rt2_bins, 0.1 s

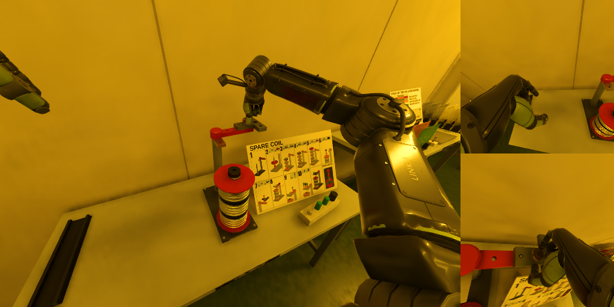R 612 -331 343, 1 2 -100, 87 -50 -1, 21, tips 16 21 107, 17 72 107, 6 43 67, -10 42 58, -22 40 53. L 361 100 549, 22 -30 -93, -90 -42 -8, 29, tips 15 -16 125, 15 -77 125, 6 -43 74, -10 -41 66, -21 -39 60. Base. Head -23 34. Camera 104 -36 588, 76 -33 -56, -40 -92 0

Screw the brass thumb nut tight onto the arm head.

0 128 128 128 128 128 128 196 128 129 128 128 128 128 128 128 128 128 129 127 128 128 128 128 128 128 128 128 128 178 128 128 128 128 128 128 128 128 128 128 128 128 128 128 128 128 128 128 128 128
